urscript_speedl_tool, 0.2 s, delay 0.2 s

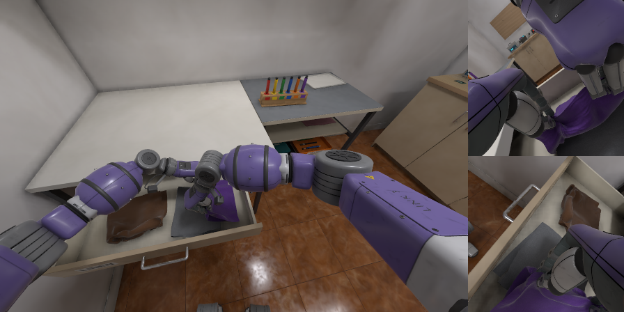R -101 544 225, 28 96 5, -94 29 -19, 0, tips 14 36 124, 21 49 125, 4 49 126, -13 47 122. L -124 544 336, 27 96 10, -94 28 -19, 0, tips 16 -39 124, 21 -54 125, 4 -49 126, -13 -47 122. Base. Head 0 49. Camera 1330, 0 75 66, 100 0 0

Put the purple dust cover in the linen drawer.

speedl(in_tool([0.002, 0.084, 0.011, 0.04, 0.00, 0.00]), a=5) # right
rq_move(254) # right
set_thumb([0.000, 0.000, 0.000]) # right
set_index([0.000, 0.000, 0.000]) # right
set_middle([0.000, 0.000, 0.000]) # right
set_ring([0.000, 0.000, 0.000]) # right
speedl(in_tool([0.001, 0.084, 0.009, 0.04, 0.01, -0.01]), a=5) # left
rq_move(255) # left
set_thumb([0.000, 0.000, 0.000]) # left
set_index([0.000, 0.000, 0.000]) # left
set_middle([0.000, 0.000, 0.000]) # left
set_ring([0.000, 0.000, 0.000]) # left
set_base([0.000, 0.000, 0.00])
set_head([0.00, 0.00])
